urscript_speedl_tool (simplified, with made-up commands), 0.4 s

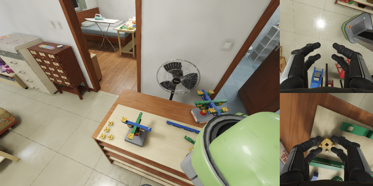R 613 838 361, 0 100 1, 2 1 -100, 25, tips 19 -21 147, 18 21 147, -18 20 146, -18 -20 146. L -577 638 -25, 0 100 0, 99 0 -14, 31, tips 18 24 146, 18 -23 146, -18 -24 147, -18 24 146. Base. Head -25 45. Camera 1684, 0 70 71, 100 0 0

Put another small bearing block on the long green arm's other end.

right: speedl(in_tool([0.000, 0.000, 0.000, 0.00, 0.00, 0.00]), a=5)
right: rq_move(224)
right: set_thumb([0.000, 0.011, 0.001])
right: set_index([0.000, -0.013, 0.000])
right: set_middle([0.000, -0.011, 0.000])
right: set_ring([0.000, 0.011, 0.000])
left: speedl(in_tool([0.000, 0.000, 0.000, 0.00, 0.00, 0.00]), a=5)
left: rq_move(191)
left: set_thumb([0.000, 0.000, 0.000])
left: set_index([0.000, 0.000, 0.000])
left: set_middle([0.000, 0.000, 0.000])
left: set_ring([0.000, 0.000, 0.000])
set_base([0.000, 0.000, 0.000])
set_head([0.00, 0.00])
